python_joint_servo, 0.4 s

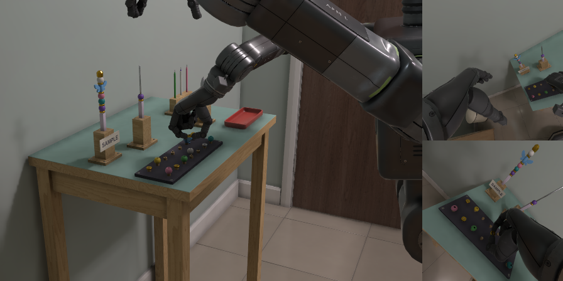R joints 93 44 -94 115 -132 72 -106, 515 -134 45, 0 0 -100, 100 9 0, 1, tips 18 34 106, 19 57 108, 7 44 67, -10 42 59, -22 41 54. L joints 131 24 -82 90 87 -96 66, 501 54 377, 0 0 -100, -100 0 0, 96, tips 15 12 123, 21 -106 124, 4 -106 125, -13 -107 122, -28 -104 102. Torso joints 204. Camera 155 1012 507, 24 -90 -36, -96 -26 1
right.servo_j([1.625, 0.775, -1.638, 2.015, -2.296, 1.249, -1.858])
right.gripper.move(0.001)
right.move_thumb(0.018, 0.034, 0.106)
right.move_index(0.019, 0.057, 0.108)
right.move_middle(0.007, 0.044, 0.067)
right.move_ring(-0.010, 0.042, 0.059)
right.move_little(-0.022, 0.041, 0.054)
left.servo_j([2.293, 0.412, -1.437, 1.573, 1.520, -1.683, 1.156])
left.gripper.move(0.096)
left.move_thumb(0.015, 0.012, 0.123)
left.move_index(0.021, -0.106, 0.124)
left.move_middle(0.004, -0.106, 0.125)
left.move_ring(-0.013, -0.107, 0.122)
left.move_little(-0.028, -0.104, 0.102)
torso.move(0.204)

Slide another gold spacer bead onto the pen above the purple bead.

right.servo_j([1.779, 0.745, -1.542, 1.878, -2.089, 1.369, -1.955])
right.gripper.move(0.000)
right.move_thumb(0.018, 0.036, 0.105)
right.move_index(0.019, 0.053, 0.105)
right.move_middle(0.007, 0.044, 0.066)
right.move_ring(-0.011, 0.041, 0.060)
